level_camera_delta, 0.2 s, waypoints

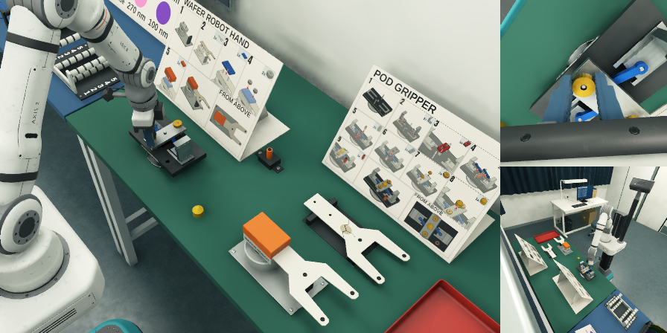R -266 1049 1000, 1 100 0, 1 0 100, 24. Base. Camera 1142, 0 76 65, 100 0 0

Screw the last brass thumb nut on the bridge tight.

R501500499500604500476 B500500500
